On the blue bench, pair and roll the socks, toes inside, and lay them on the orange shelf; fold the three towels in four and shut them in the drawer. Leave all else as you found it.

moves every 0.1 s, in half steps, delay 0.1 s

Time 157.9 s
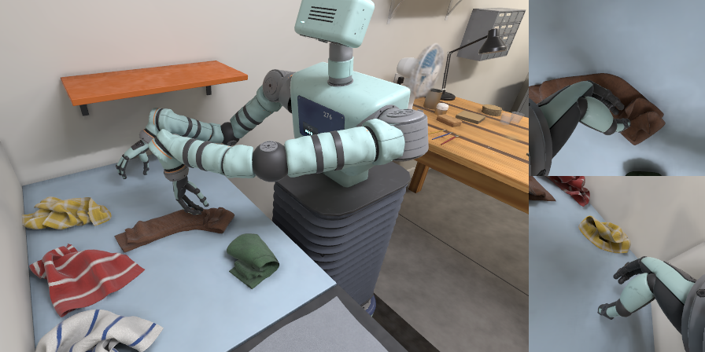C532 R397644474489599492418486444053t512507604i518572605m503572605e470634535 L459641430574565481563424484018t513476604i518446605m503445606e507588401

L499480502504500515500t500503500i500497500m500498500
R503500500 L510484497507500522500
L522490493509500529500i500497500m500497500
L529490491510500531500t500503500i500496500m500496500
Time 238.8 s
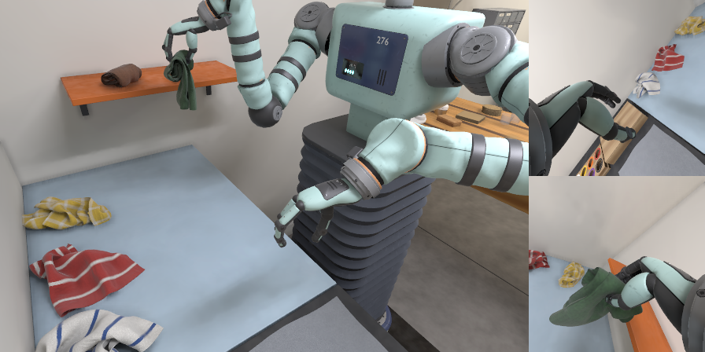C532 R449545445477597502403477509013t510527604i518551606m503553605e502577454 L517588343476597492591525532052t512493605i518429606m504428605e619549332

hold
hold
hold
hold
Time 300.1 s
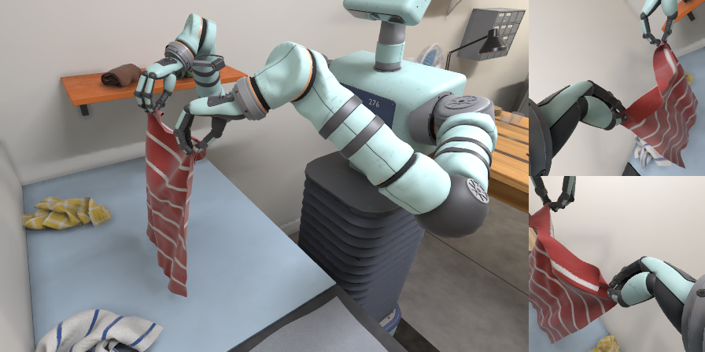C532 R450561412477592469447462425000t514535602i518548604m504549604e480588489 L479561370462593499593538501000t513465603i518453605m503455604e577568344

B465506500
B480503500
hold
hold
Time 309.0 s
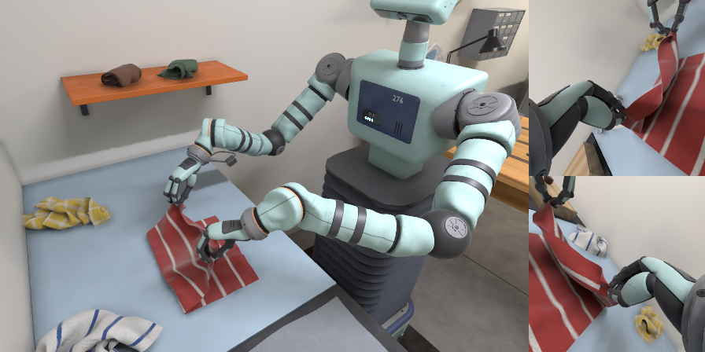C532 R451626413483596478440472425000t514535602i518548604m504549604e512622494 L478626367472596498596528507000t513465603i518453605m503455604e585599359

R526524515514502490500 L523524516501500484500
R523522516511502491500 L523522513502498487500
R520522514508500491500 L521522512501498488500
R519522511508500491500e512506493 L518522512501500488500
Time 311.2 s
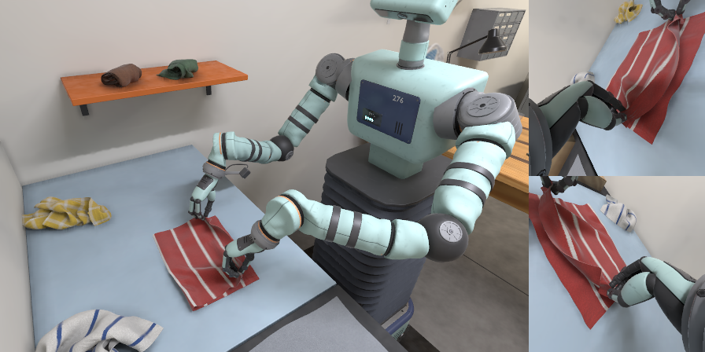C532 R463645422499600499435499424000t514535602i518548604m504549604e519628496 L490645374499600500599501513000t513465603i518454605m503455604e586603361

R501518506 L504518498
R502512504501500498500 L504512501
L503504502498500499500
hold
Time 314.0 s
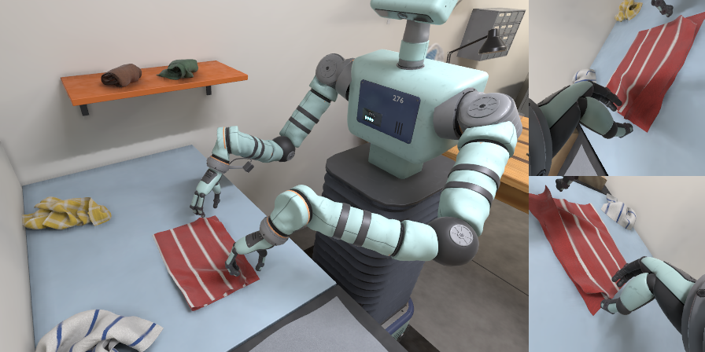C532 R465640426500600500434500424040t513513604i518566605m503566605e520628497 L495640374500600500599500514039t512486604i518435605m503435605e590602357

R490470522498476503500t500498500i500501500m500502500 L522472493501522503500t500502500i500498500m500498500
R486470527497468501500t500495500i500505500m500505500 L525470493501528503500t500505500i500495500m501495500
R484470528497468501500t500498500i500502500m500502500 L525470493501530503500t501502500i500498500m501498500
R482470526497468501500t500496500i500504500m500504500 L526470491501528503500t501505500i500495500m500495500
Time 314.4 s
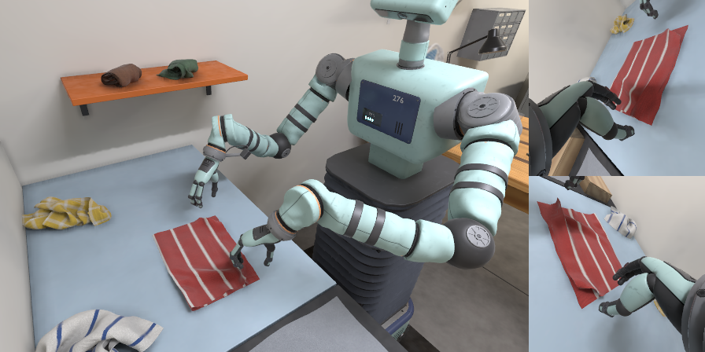C532 R463633431499600499450498413048t512509604i518570605m503570605e514625501 L500633372498600500600502497047t512490604i518431605m503431605e595598352

R485472526497470501500 L525472493501526503500
R491484516499482502500 L515484496500516500500t500503500
R498496506 Lm500499500
L502500501500500500500
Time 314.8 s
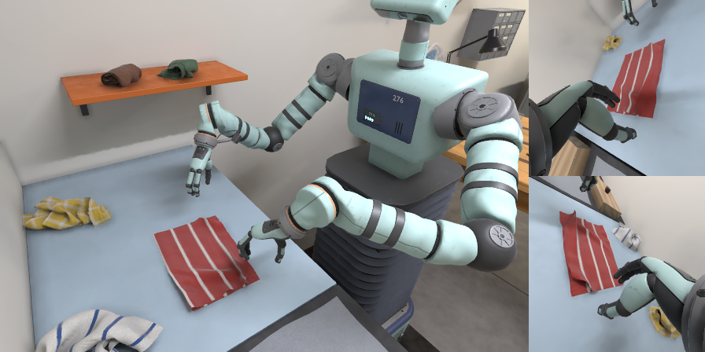C532 R460628435498600497466496406054t512506604i518573605m503573605e510623504 L503628371497600500598504482054t513494605i518427605m503427605e598596350

hold
L502502501
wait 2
L502504501
hold
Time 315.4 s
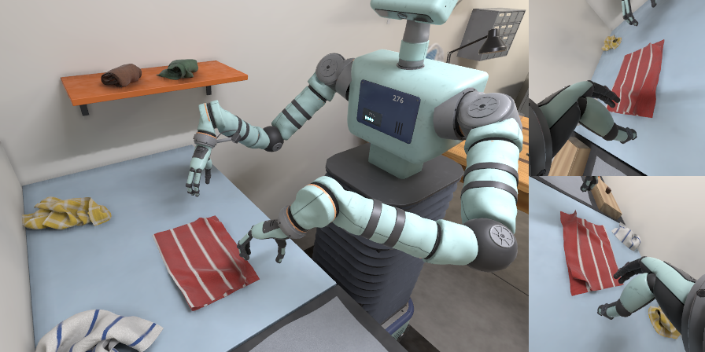C532 R460628435498600497466497406054t512506604i518573605m503573605e510623504 L503629371496600501598504482055t513494605i518427605m503427605e598596350

hold
hold
B504500500
B514499500
B528497500
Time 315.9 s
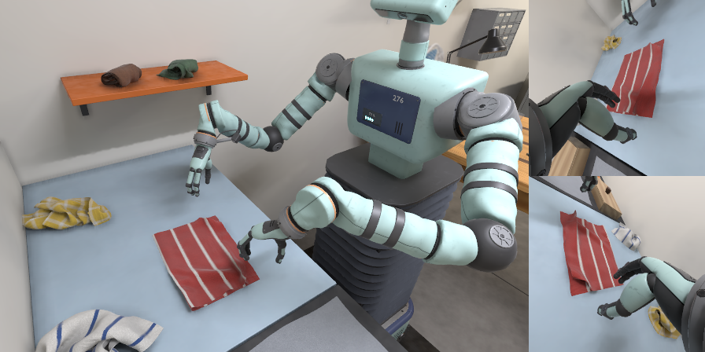C532 R459628435498600497466496406054t512506604i518573605m503573605e508623502 L503628371496600500598504482055t513494605i518427605m503427605e596596349

B540496500
B547496501
R497504498 B548496501
B542497500
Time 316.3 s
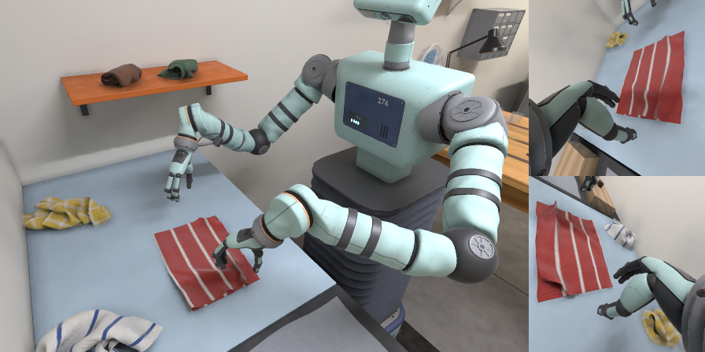C532 R442629425499600497466497406054t512506604i518573605m503573605e491623492 L486629361497600501598503482055t513494605i518427605m503427605e579596339

L508496503 B531498500
B517498500
hold
hold
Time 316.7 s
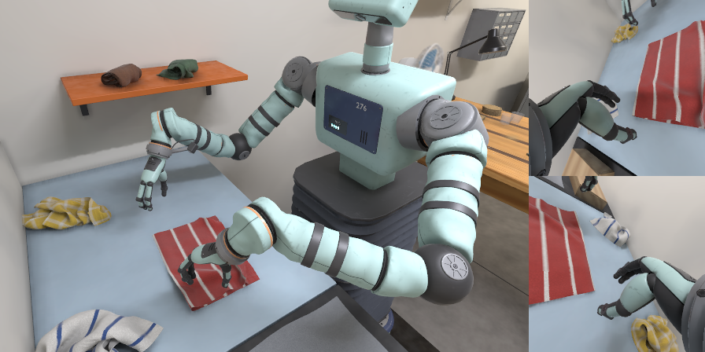C532 R432629419499600497466497406054t512506604i518573605m503573605e483623488 L476629355497600501598503482055t513494605i518427605m503427605e572596334

hold
hold
hold
hold
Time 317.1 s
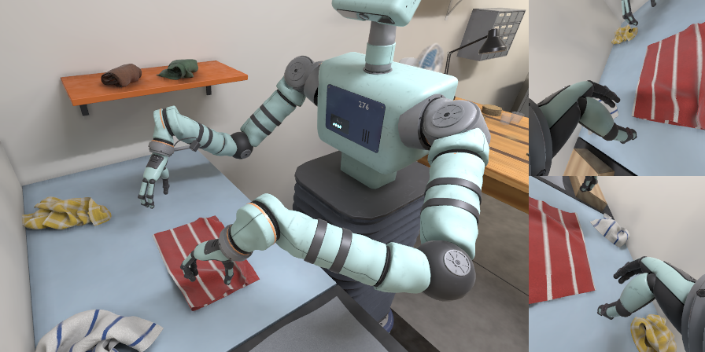C532 R433628420498600497466497406054t512506604i518573605m503573605e483623488 L477629356496600501598504482055t513494605i518427605m503427605e572596335

hold
hold
hold
hold
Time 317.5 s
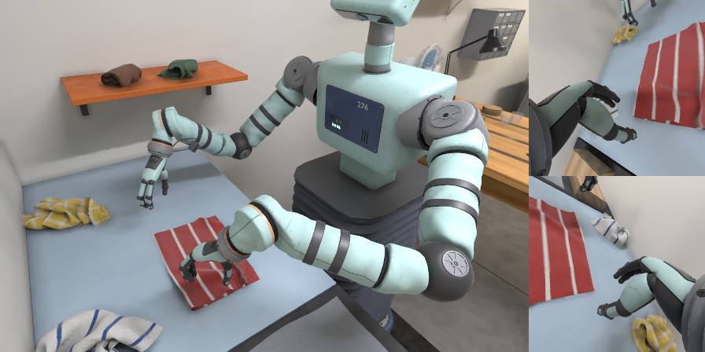C532 R433628420498600497466497406054t512506604i518573605m503573605e483623488 L477628356496600501598504482055t513494605i518427605m503427605e572596335

R511506484500486500500t500499500 L503506524500512500500
R523510467500472500500i500501500m500501500 L509510547500526500500t500501500m500499500
R527512465500468500500 L510512556500530500500
R527514465500466500500t500499500 L509512554500530500500i500499500
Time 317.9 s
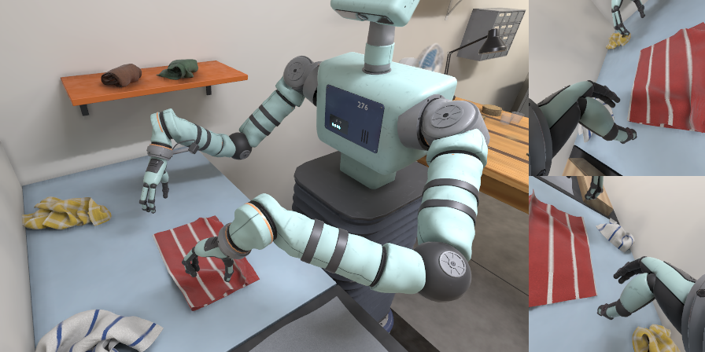C532 R436630415499600497479497402055t512506604i518573605m503573605e482622485 L478630362497600501595503470055t513495605i518427605m503427605e571598336

R526512462500466500500 L509512554498530499500
R526512462501468498500m500501500 L509512554499530497500
R525512464501468498500 L509512554501530498500
R525512464500468500500t500499500i500501500 L509512554500530500500t500501500m500499500
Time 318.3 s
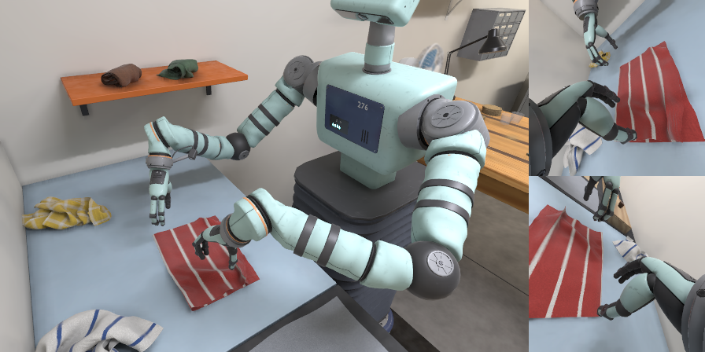C532 R442633406500600498508498400056t512505604i518574605m503574605e481619479 L480633376498600501584502446056t513495605i518426605m503426605e567599338

R526512462500468500500e500486461 L509512554500530500500
R527514465500468500500 L509512554501528498500
R526518469500474500500 L504518547501524498500
R523522474502480501500 L497524537500518500500
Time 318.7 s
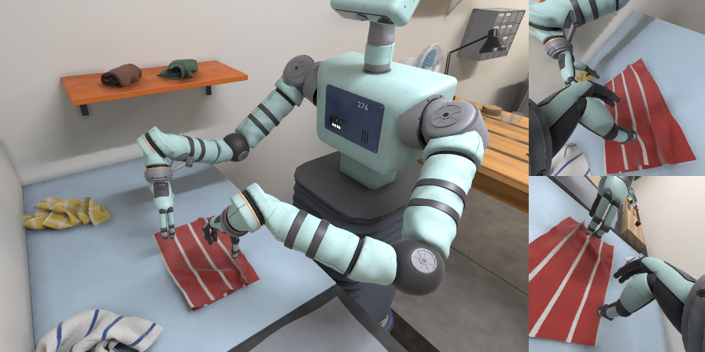C532 R447635398501600498529498404057t512504604i518574605m503574605e481616472 L481635386499600501572502431057t513496605i518426605m503425605e563601342

R523526477502482501500 L493526534500516500500
R524526475500484500500 L493526534498516499500
R524526475500484500500 L495526535498516499500
R523526477500482500500e495488487 L495524535500516500500
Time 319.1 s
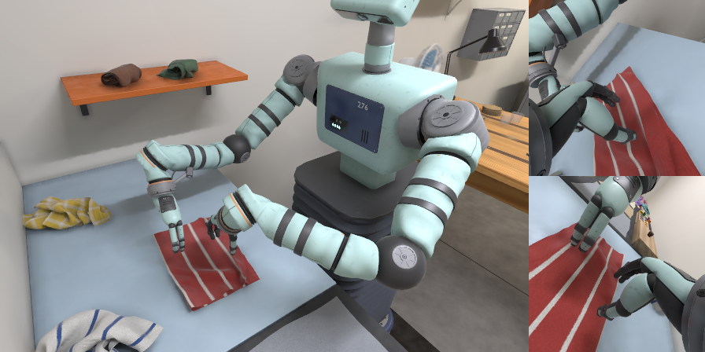C532 R452641393501600499542499409058t512504604i518574605m503574605e483615467 L479641394500600501563501422057t513496605i518426605m503425605e559604347

R523524477499482502500e488484492 L496526534500516500500
R522524479500486500500e490484490 L496524531500514500500
R513514487500492500500 L496514519499508502500
hold
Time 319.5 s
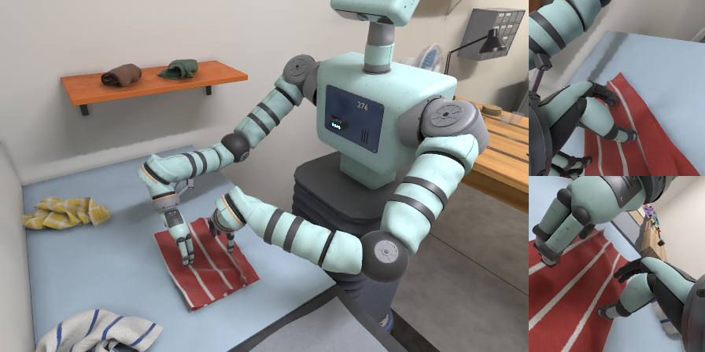C532 R456646387501600500553500415058t512504604i518574605m503574605e481612466 L478646401500600501553501415057t513496605i518426605m503425605e555606352

hold
hold
R502502501
L502502501
R502502501
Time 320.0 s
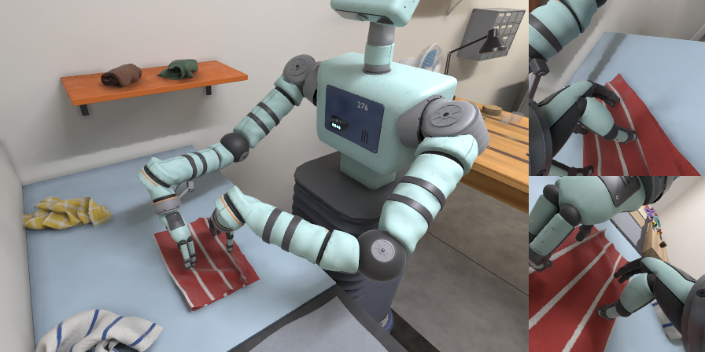C532 R456646387500600499553499415058t512504604i518574605m503574605e481613466 L478646401499600501553501416057t513496605i518426605m503425605e555606352

R502502501
hold
hold
R502508501 L502508501
R502514501 L502514501
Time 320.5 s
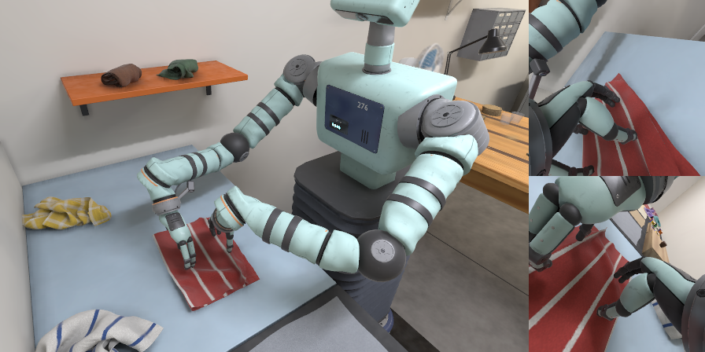C532 R456647387500600499553499415058t512504604i518574605m503574605e481613466 L478647401499600501554501416057t513496605i518426605m503425605e555606352

R502516501 L502516501
R502516501 L502516501500502500500
R502516501 L502516501
R502514501 L502516501
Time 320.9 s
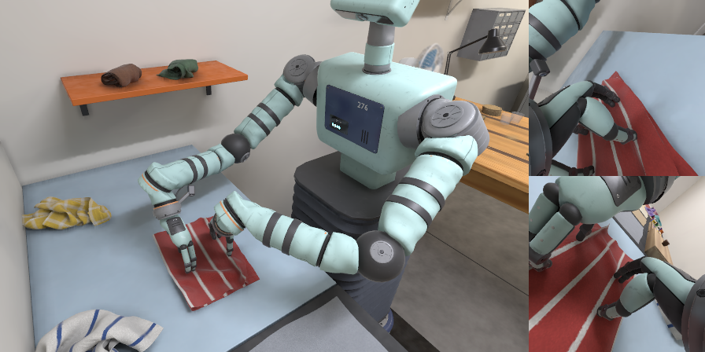C532 R456650387501600499553499415058t512504604i518574605m503574605e482613465 L478650401499600501553501415057t513496605i518426605m503425605e556608353

R501508503
L503504499
hold
Rt501502500i500498500m500498500 Lt500498500i500502500m500503500
Rt501506500i500497500 Lt500494500i500504500m500502500
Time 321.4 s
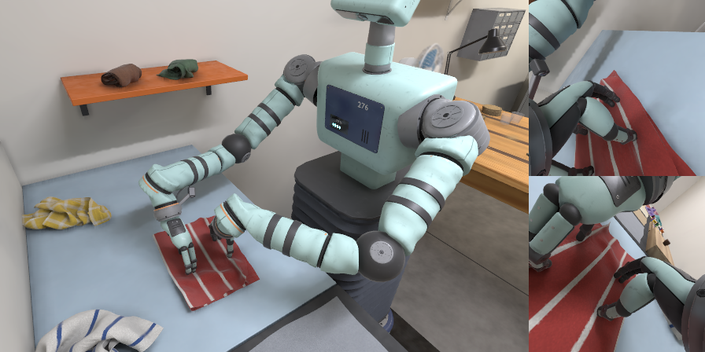C532 R456651387500600499553499415058t512504604i518574605m503574605e482614465 L478651401499600501553501415057t513496604i518426605m503425605e556608353

Rt501513500i500492500m500496500 Lt501487500i500509500m500504500
Rt501518499i499489500m500494500 Lt501482499i500511500m500506500
Rt501517498i500489499m500493499 Lt501484498i500511499m500507499
Ri500492499m500493499 Li500508499m500507499
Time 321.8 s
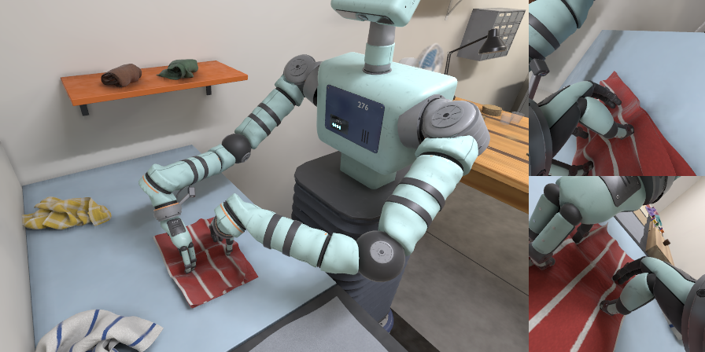C532 R456651388500600499553499415035t513519604i517565605m503568605e482614465 L478651401499600500553501415034t513481604i518437605m503432605e556608353

Ri500494499m500494500 Lt500495499m500505500
Rt500499500i500499500m500498500 Lt500501500i500501500
Rt499492502i500503501m500501501 Lt499507502i500496501m500499501
Rt499488502i500506501m500504501 Lt499511502i500493501m500497501
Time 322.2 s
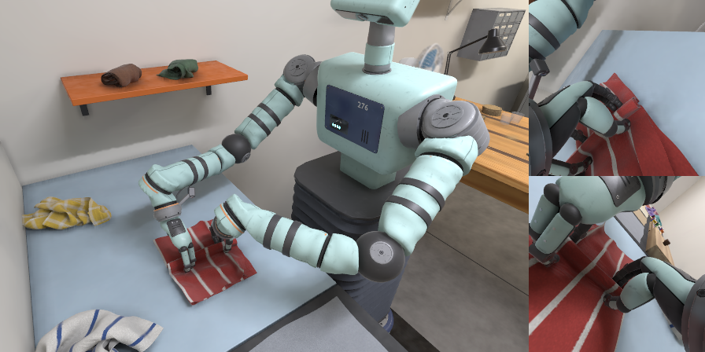C532 R456651387501600499553499415028t513522603i518561605m503564604e482614465 L478651401499600501553501415028t513479603i518440605m503436605e556608353

Rt499488502i500507501 Lt499511501i500492501m500496501
Rt500490500i500506500m500503500 Lt500510500i500493500
R500506500t500492500i500504500m500502500 Lt500508500m500497500
Rt500494500 Li500497500
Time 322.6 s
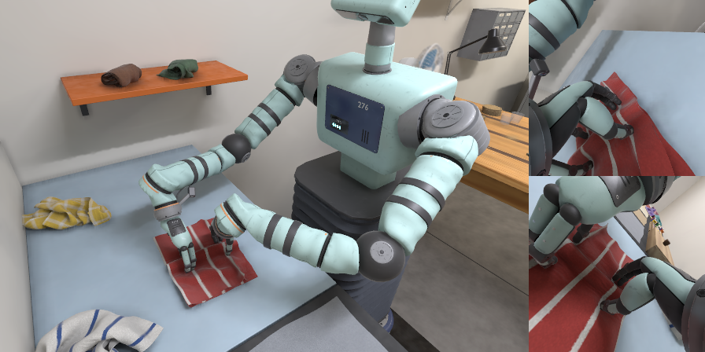C532 R456651387500600499553499415044t513511604i518568605m503568605e482613465 L478651401499600501553501415044t513490604i518432605m503433605e556608353

Rt500495500
Rt500501500i500498500m500498500 Lt500498500i500502500m500502500
Rt500505500m500499500 Lt501495500m500501500
Rt501513499i500493499m500497500 Lt501488499i500506499m500503499
Rt501518497i500490498m500495499 Lt501482498i500510499m500505499
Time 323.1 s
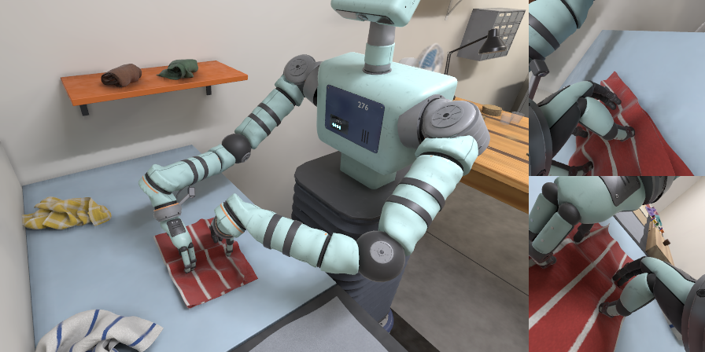C532 R456651387500600499553499415038t513515604i518564605m503566605e482613465 L478651401499600501553501415038t513485604i518435605m503434605e556608353

Rt501518497i500490499m500494499 Lt501483497i500510499m500506499
Rt501514497i500491499m500493499 Lt501486497i500509499m500507499
Rt501507499 Li500507499m500506500
Rt500505499i500494499m500495500 Lt500494499i500506499m500506500
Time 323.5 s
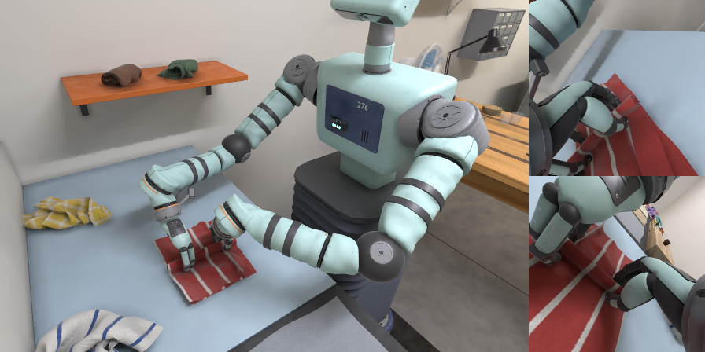C532 R456651387501600499553499415014t514530601i518555604m503559604e482614465 L478651401499600501553501415015t514470601i518444604m503441604e556608353

Rt500501501i500497500 Lt500498500
Rt500503500i500496500m500496500 Lt500496500i499505500m500504500
Lt500497500i499504500
Rt500507499i500494499m500496500 Lt500494499i500506499m500504500
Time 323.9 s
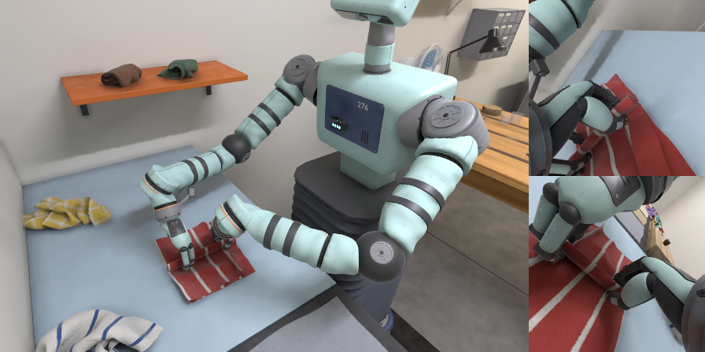C532 R456651387501600499553499415010t514531602i518553604m503555604e482614465 L478651401499600501553501415010t514469602i517447604m503445604e556608353

hold
Rt500508497i499493498m500496499 Lt501492497i500507498m500504499
Rt501509497i499492498m500496499 Lt501491497i499508498m500504499
Ri499491498m500496499 Lm500504499
hold
Lt501491497i500506498
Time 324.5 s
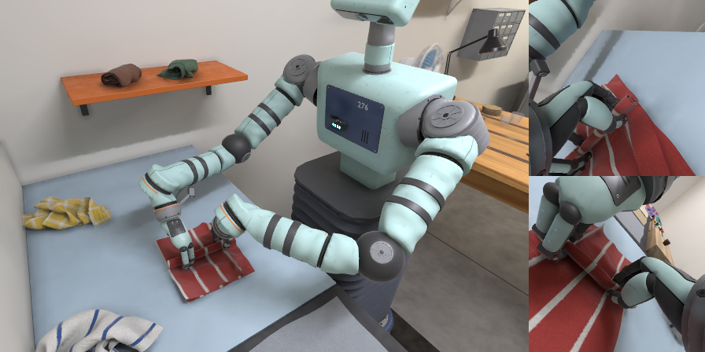C532 R456651387501600499553499415004t514534602i517551604m503551604e482613465 L478651401499600501553501415005t513468602i517450604m503449603e556608353

Rt501508497i500492497m500497499 Li500506498m500503500
hold
Lt502492497i500506498
Lm500502500
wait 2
Lt501491497
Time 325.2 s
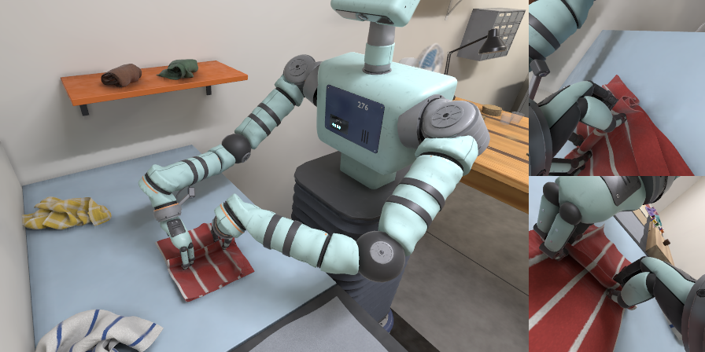C532 R456651387501600499553499415003t514535602i517551604m503550604e482613465 L478651401499600501553501415001t513465602i518451604m503451604e556608353

Lm500502499
Li500507498
Lm500503499
R501500503 L502502501
R501494503 L502494501
R502488501i500492498 L502488501
R503484499m500498500 L502486501t501490497
R502484501 L502486501i499507498
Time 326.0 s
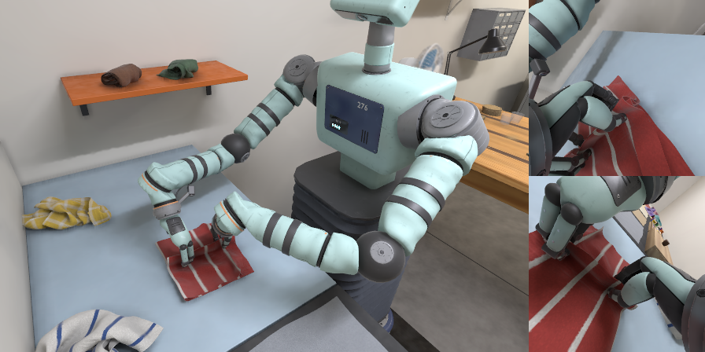C532 R456649387500600499553499415000t514536601i518549604m503549603e482613466 L478648401499600501553501415001t513465602i518452604m503452604e556607352

R502486501t500507498m500498500 L502486501
R502480501t500508497i499492497 L501478503i499508497m501503499
R502468501m501498499 L499468502t502490496i500509497m501504499
R502462501t500509497m501497499 L502462501
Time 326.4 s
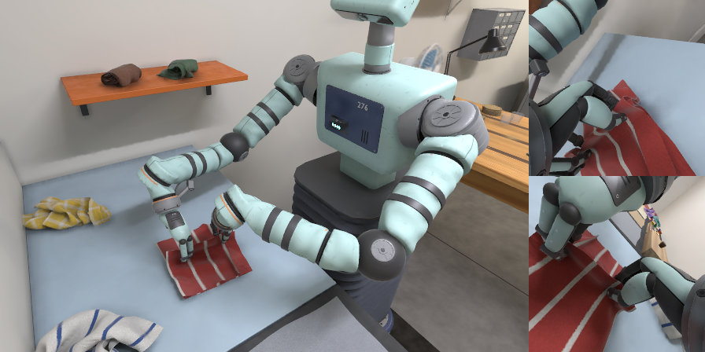C532 R456643387500600499553499415000t514536602i517549604m503548604e480612466 L478643401499600501553501415001t513465603i517451604m504452604e555604351

R502460501 L503458499
R500458500 L502458501t501489496
R503458499i500491497 L502458501m500504499
R502460501 L502458501i499509497
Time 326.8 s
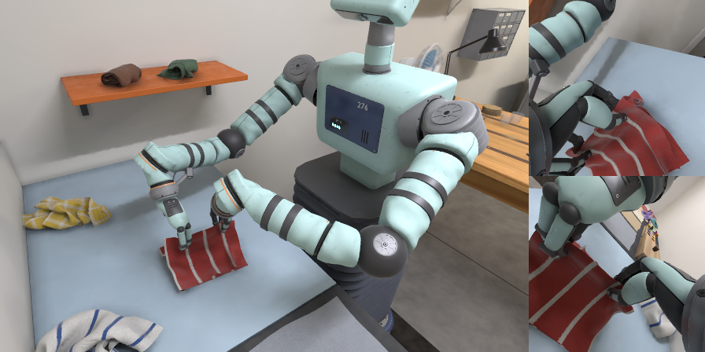C532 R456634387500600499553499415000t514536602i517549605m504547604e478609466 L478633401499600500553501415001t513465603i518452605m504452604e553599348

R502458501 L502458501t501488495
R502458501 L502460501m500504498
R502458501 L502460501i500510496
R502458501 L502460501
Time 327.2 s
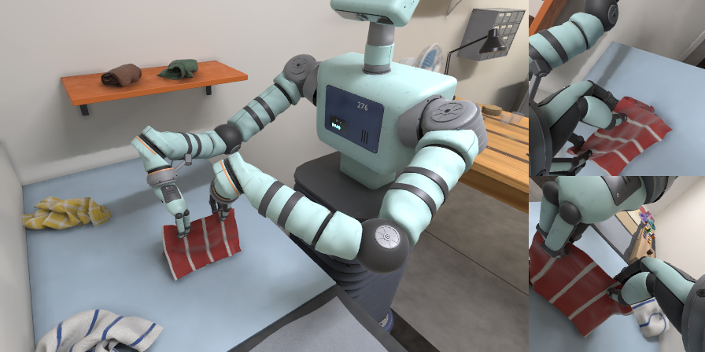C532 R456624387500600499553499415000t514536602i517549605m504547604e475605466 L478624401499600501553501415001t513466603i517452605m504453604e551594346

R502460501 L502458501
R502470501 L502468501
R502486501 L502486501
hold
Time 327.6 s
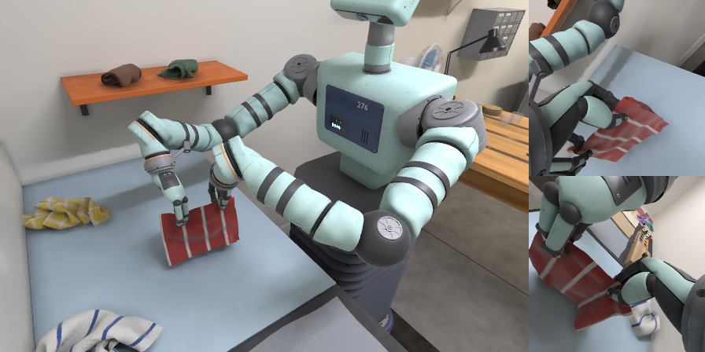C532 R456617387500600499553499415000t514536602i517549605m504547604e473601465 L478617401499600501553501415001t513466603i518452605m504453604e550589345

hold
hold
hold
hold
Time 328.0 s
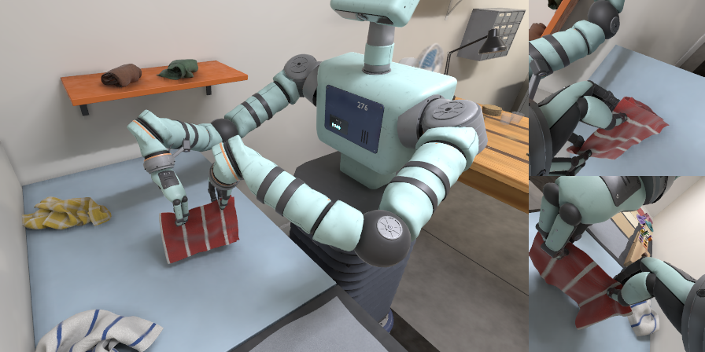C532 R456617387500600499553499415000t514536602i517549605m504547604e473601465 L478617401499600501553501415001t513466603i518452605m504453604e550589345

hold
hold
hold
hold
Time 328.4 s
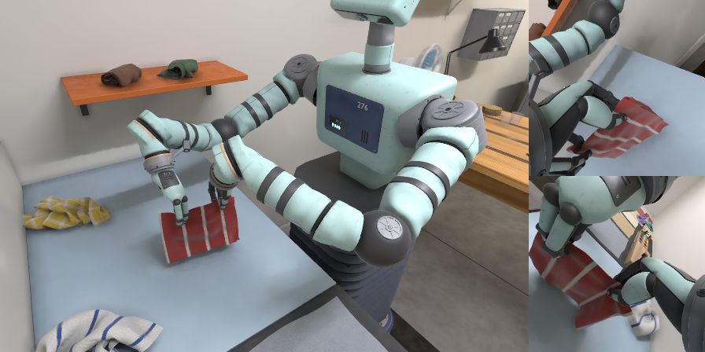C532 R456617387501600499553499415000t514536602i517549605m504547604e473601465 L478617401499600501553501415001t513466603i518452605m504453604e550589345

hold
hold
hold
hold
hold
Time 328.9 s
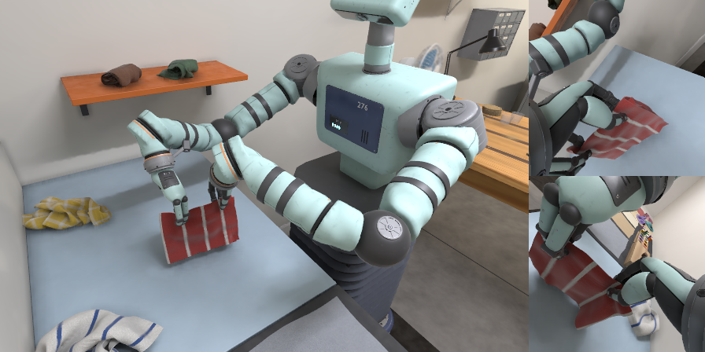C532 R456617387501600499553499415000t514536602i517549605m504547604e473601465 L478617401499600501553501415001t513466603i518452605m504453604e550589345

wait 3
R490492518 L490490518
R486482524 L486482524
R511484488e504490481 L512484489e508498491
R535488453 L536490452
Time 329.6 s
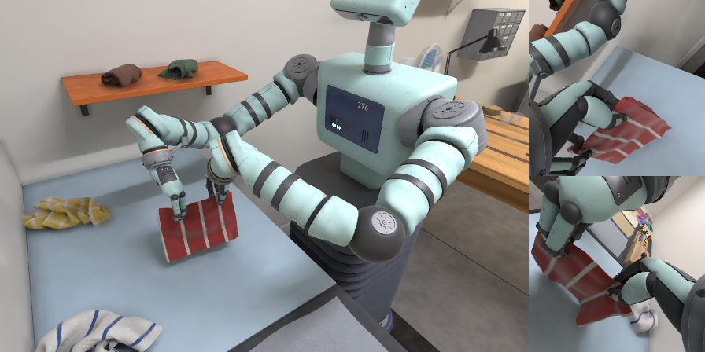C532 R454615390501600499553499415000t514536602i517549605m504547604e472600465 L476615403500600501553501415001t513466603i518452605m504453604e549588345

R512494486 L511496488
R478500536 L477500537
R493506514 L493506514
R529510462 L530510463
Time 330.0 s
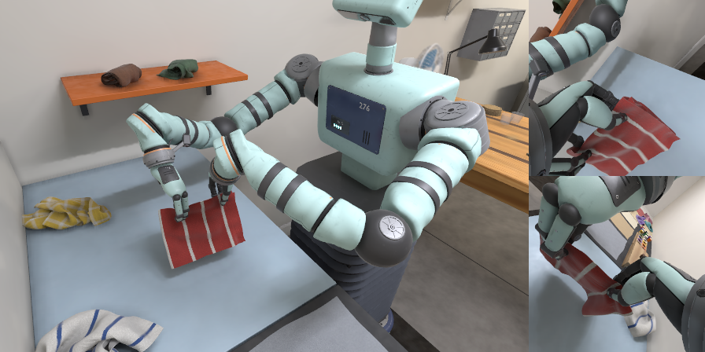C532 R455614389500600499553499415000t514536602i517549605m504547604e472600465 L477614402500600501553501415001t513466603i518452605m504453604e549588345

R538512451 L538512451
R524510473 L522510471
R507506493 L506506495
L499504504
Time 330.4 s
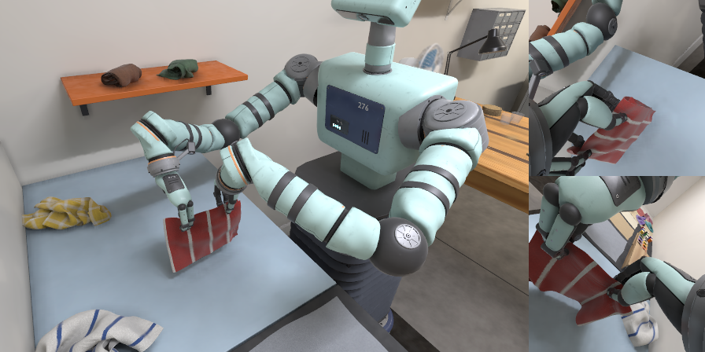C532 R461616381500600500553500415000t514536602i517549605m504547604e475600460 L482616394499600501553501415001t513466603i518452605m504453604e555590341

hold
hold
hold
R502502501
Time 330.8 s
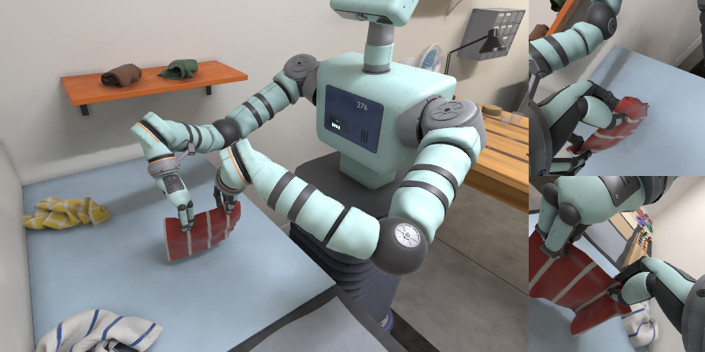C532 R460616381501600499553499415000t514536602i517549605m504547604e475600460 L482616395499600501553501415001t513466603i518452605m504453604e555590341

hold
hold
L501500503
R501500503
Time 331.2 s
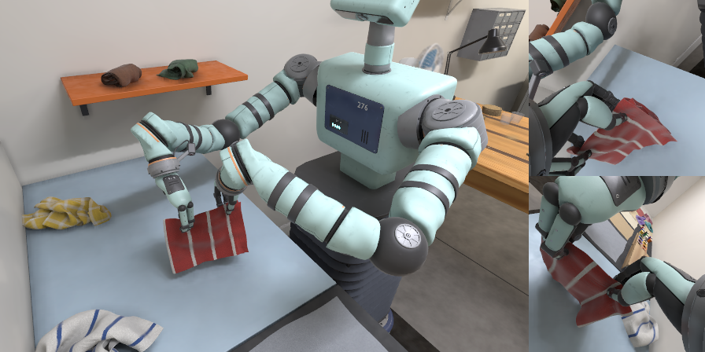C532 R460616381501600499553499415000t514536602i517549605m504547604e474600460 L482616395499600501553501415001t513466603i518452605m504453604e555590341

hold
L502500501
hold
hold
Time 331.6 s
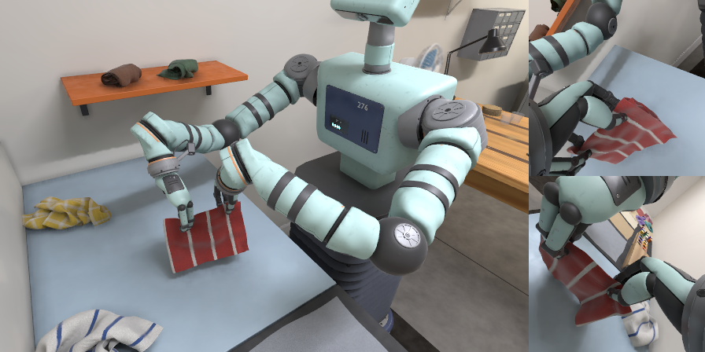C532 R460616381500600499553499415000t514536602i517549605m504547604e474600461 L482616395499600501553501415001t513466603i518452605m504453604e555589341

hold
hold
hold
hold
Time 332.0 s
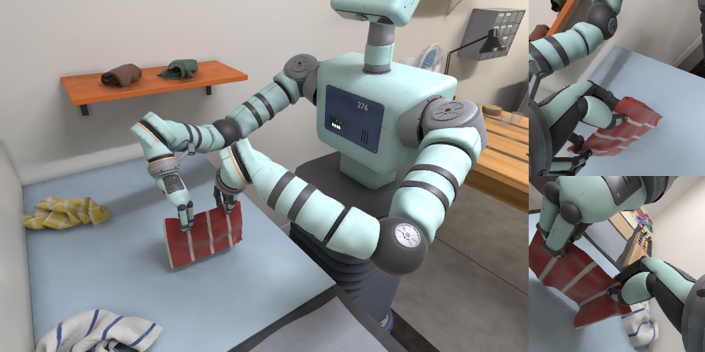C532 R460616381500600499553499415000t514536602i517549605m504547604e474600461 L482616395499600501553501415001t513466603i518452605m504453604e555589341

hold
hold
hold
hold
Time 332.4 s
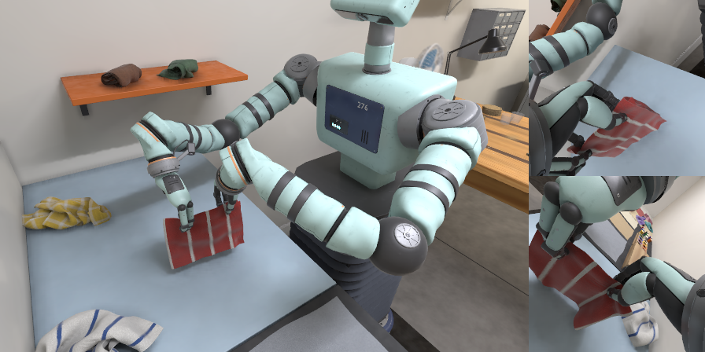C532 R460616381500600499553499415000t514536602i517549605m504547604e474600461 L482616395499600501553501415001t513466603i518452605m504453604e555589341

hold
hold
hold
hold
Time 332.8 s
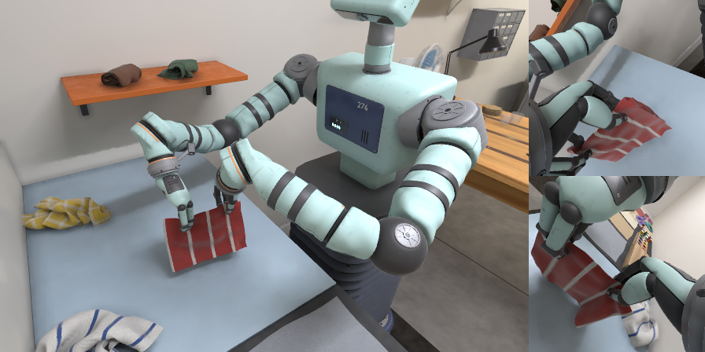C532 R460616381501600499553499415000t514536602i517549605m504547604e474600461 L482616395499600501553501415001t513466603i518452605m504453604e555589341

hold
hold
hold
hold
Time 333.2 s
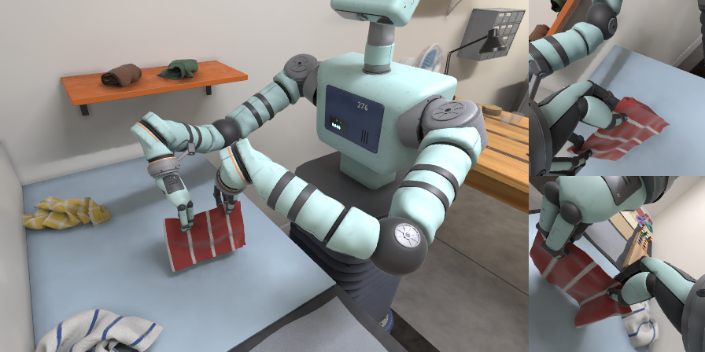C532 R460616381501600499553499415000t514536602i517549605m504547604e474600461 L482616395499600501553501415001t513466603i518452605m504453604e555589341

hold
hold
hold
hold
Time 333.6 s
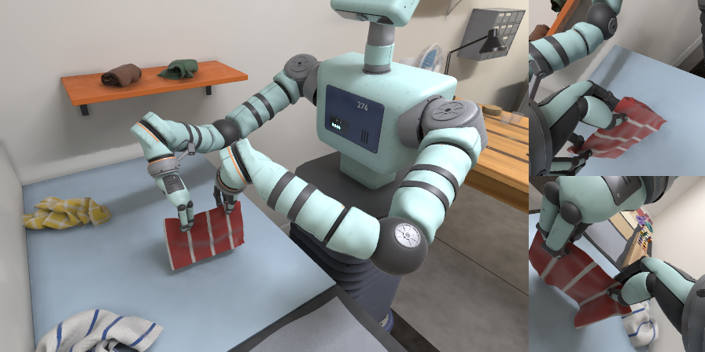C532 R460616381500600499553499415000t514536602i517549605m504547604e474600461 L482616395499600501553501415001t513466603i518452605m504453604e555589341

hold
hold
hold
hold
